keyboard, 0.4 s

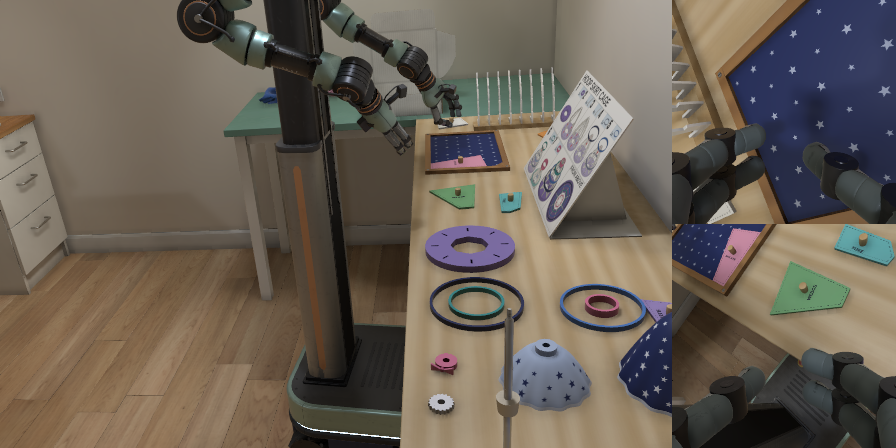R 94 485 1441, 38 76 52, 48 31 -82, 23, tips 0 -21 146, 12 19 147, -12 19 147. L 295 595 1940, 50 82 28, -54 55 -64, 24, tips 0 21 145, 12 -20 147, -12 -20 147. Base. Camera 1469, -4 43 90, 100 10 0

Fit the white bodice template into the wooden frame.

L> d6 f13 w107 i16 e9 j7
